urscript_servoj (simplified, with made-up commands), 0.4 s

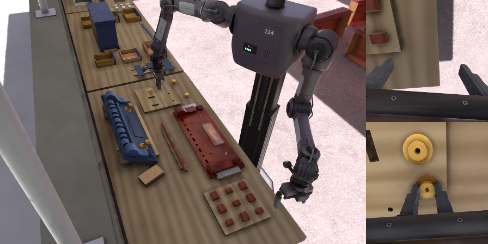R joints 32 90 -119 76 -3 14 -61, 85 -634 32, 0 0 -100, -50 -87 0, 24. L joints 1 -1 29 94 -18 -94 39, 416 378 99, 0 0 -100, -77 64 0, 110. Torso joints 945. Base. Camera 1194 425 1137, -58 -45 -68, -62 79 1
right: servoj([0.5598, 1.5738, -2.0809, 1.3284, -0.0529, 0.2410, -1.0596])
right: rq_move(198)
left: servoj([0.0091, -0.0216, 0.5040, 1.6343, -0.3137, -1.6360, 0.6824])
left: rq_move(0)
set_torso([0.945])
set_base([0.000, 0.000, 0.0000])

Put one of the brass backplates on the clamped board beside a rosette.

right: servoj([0.5695, 1.6056, -2.0671, 1.3585, -0.0772, 0.2371, -1.0805])
right: rq_move(254)
left: servoj([0.0091, -0.0217, 0.5049, 1.6340, -0.3139, -1.6356, 0.6818])
set_base([0.000, 0.000, -0.0002])
